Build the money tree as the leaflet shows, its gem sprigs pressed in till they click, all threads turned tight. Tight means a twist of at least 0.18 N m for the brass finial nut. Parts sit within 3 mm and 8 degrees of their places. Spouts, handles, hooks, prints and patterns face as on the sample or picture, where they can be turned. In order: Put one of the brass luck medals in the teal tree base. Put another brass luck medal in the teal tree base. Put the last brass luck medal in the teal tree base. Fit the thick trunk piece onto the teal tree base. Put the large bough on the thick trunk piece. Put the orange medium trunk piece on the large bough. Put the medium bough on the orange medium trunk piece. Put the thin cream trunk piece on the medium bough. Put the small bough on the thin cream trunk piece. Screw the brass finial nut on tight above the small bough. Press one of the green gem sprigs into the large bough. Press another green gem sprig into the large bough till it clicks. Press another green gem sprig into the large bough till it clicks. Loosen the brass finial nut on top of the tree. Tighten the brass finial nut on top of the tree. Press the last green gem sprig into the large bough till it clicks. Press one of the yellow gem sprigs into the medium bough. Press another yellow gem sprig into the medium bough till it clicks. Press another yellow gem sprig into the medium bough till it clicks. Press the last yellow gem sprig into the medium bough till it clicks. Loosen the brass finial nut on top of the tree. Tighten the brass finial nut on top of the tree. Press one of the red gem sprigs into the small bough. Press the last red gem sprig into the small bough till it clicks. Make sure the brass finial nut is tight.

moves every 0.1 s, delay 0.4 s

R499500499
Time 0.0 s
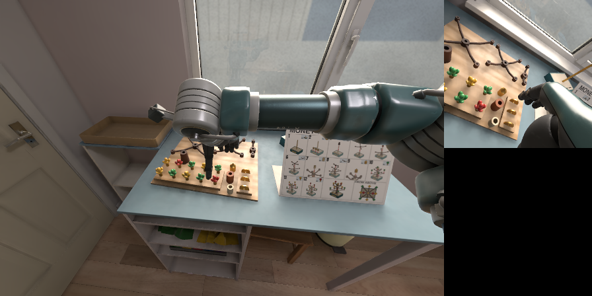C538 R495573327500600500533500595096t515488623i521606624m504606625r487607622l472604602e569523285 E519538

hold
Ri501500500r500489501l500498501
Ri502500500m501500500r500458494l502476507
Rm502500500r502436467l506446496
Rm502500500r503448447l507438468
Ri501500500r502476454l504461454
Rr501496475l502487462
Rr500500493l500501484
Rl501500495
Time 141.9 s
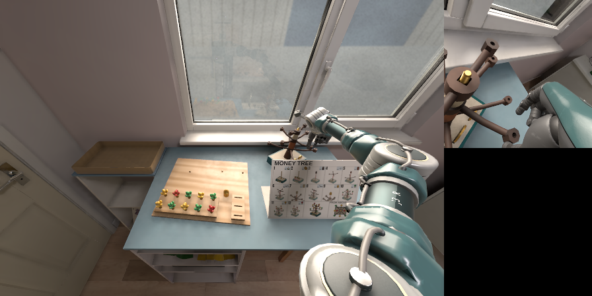C540 R618625402500600501586500551029t515516624i515577626m506543574r490540566l479539559e596565304 E470540

hold
R501499498
R502499499
hold
R500498499
R500497499
R499495498
R499488498
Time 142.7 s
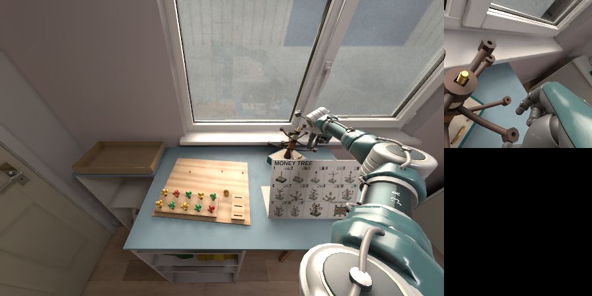C540 R619625402500600501586500551029t515516624i515577626m506543574r490540566l479539559e596565305 E470540

R499482498
R499481497
R499485497
R500491498
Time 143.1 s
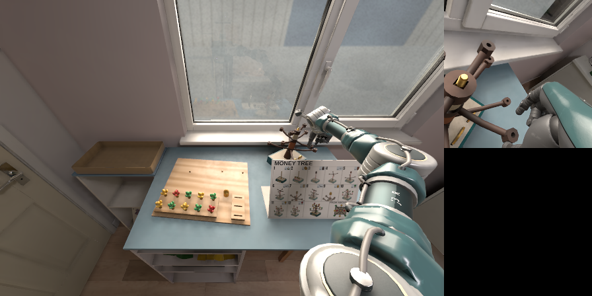C540 R619623402500600501586500551029t515516624i515577626m506543574r490540566l479539559e596565305 E470540

hold
hold
hold
R492491501
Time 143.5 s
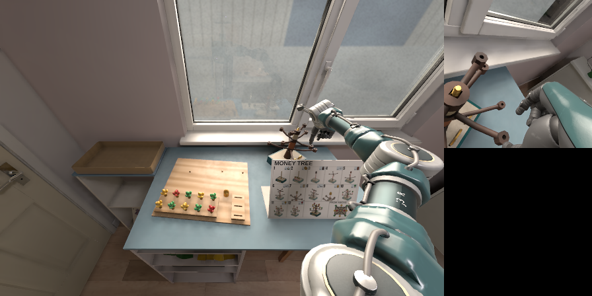C540 R619617402500600501586499551029t515516624i515577626m506543574r490540566l479539559e597564304 E470540

R483483505
R472474511
R466470515
R464479516
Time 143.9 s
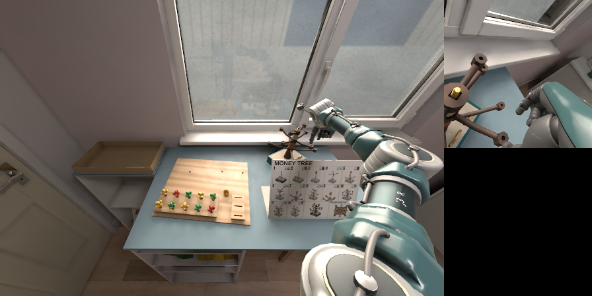C540 R619616402500600501586500551029t515516624i515577626m506543574r490540566l479539559e596564304 E470540

R466494514
R479510508
R493519501
R499514499
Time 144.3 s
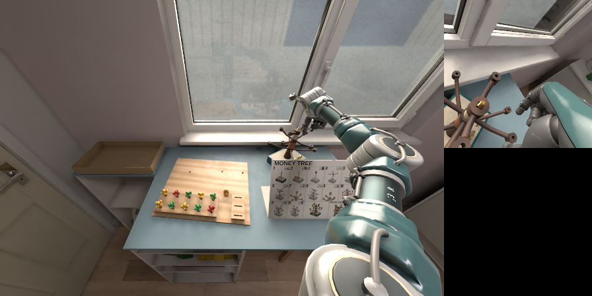C540 R607605408500600501586499551029t515516624i515577626m506543574r490540566l479539559e592564309 E470540

R498504500
R496499501
hold
R499498499
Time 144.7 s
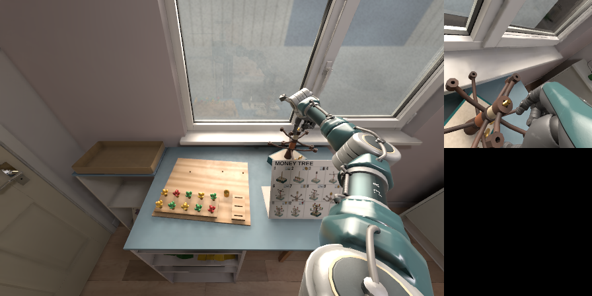C540 R600610412500600500586500551029t515516624i515577626m506543574r490540566l479539559e586565314 E470540

hold
hold
R499499498
hold
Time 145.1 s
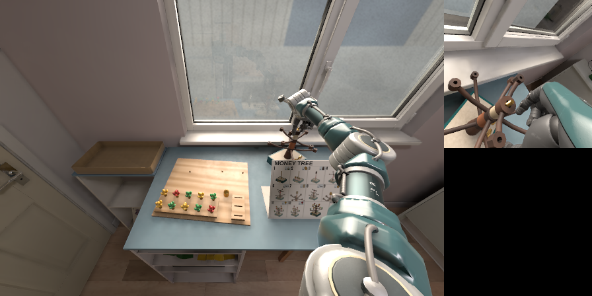C540 R599611413500600501586499551029t515516624i515577626m506543574r490540566l479539559e585566315 E470540

R499498498
R499495498
R499488497
R499482497
R499482497
R499485498
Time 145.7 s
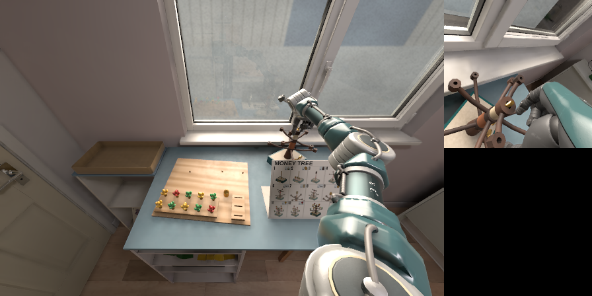C540 R599610413500600501586500551029t515516624i515577626m506543574r490540566l479539559e585566315 E470540

R499491498
hold
hold
hold
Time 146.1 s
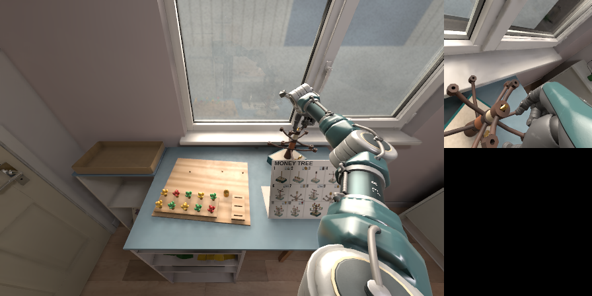C540 R599604413500600501586500551029t515516624i515577626m506543574r490540566l479539559e585564315 E470540

R491497498
R482494499
R469492500e490496508
R462494500
R465506499
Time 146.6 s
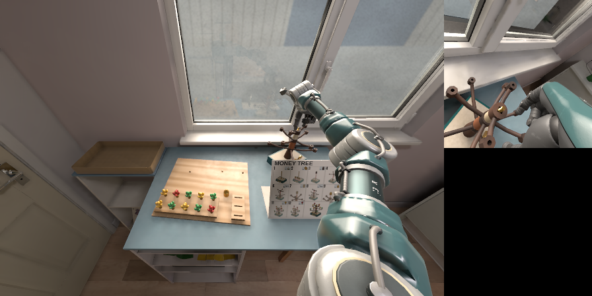C540 R599602413500600501586499551029t515516624i515577626m506543574r490540566l479539559e584564316 E470540

R474521499
R487525498
R496520498
R501510496
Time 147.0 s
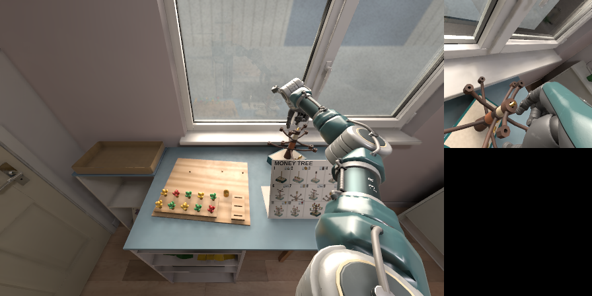C540 R587600414500600501586499551029t515516624i515577626m506543574r490540566l479539559e581563318 E470540

R501502495
hold
R500499497
hold
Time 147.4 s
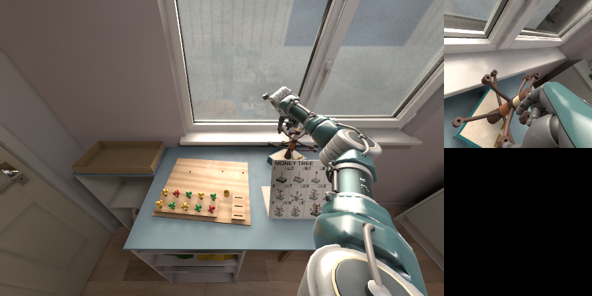C540 R581609414500600501586499551029t515516624i515577626m506543574r490540566l479539559e580566319 E470540

hold
hold
hold
R500498497
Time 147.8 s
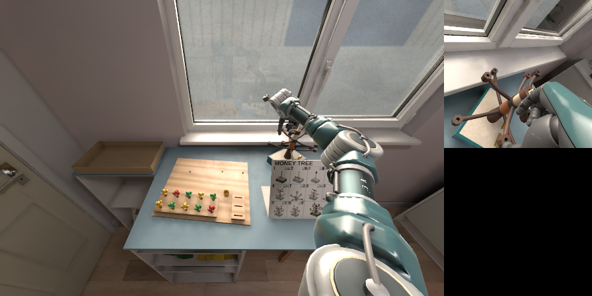C540 R581610413500600501586500551029t515516624i515577626m506543574r490540566l479539559e581566318 E470540

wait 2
R499498498
R499495498
R499488498
R500482498
R500481498
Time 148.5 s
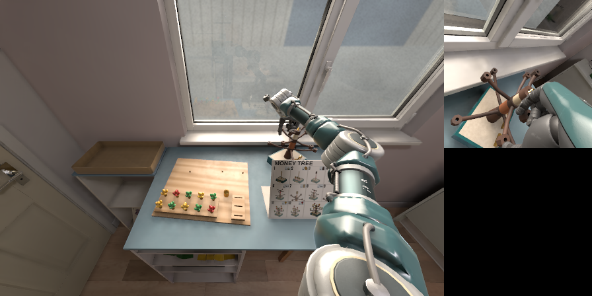C540 R581610413500600501586500551029t515516624i515577626m506543574r490540566l479539559e581566318 E470540

R499485497
R499491498
hold
hold
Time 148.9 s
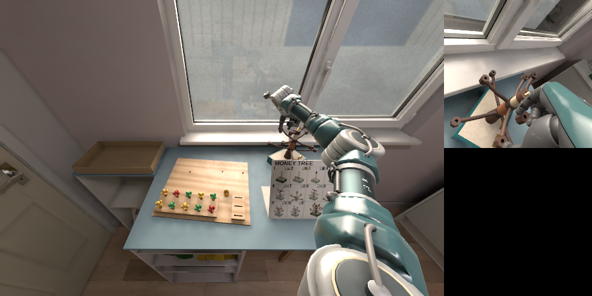C540 R581606413500600501586500551029t515516624i515577626m506543574r490540566l479539559e581565318 E470540

hold
B499498501
B498494505
B496487510
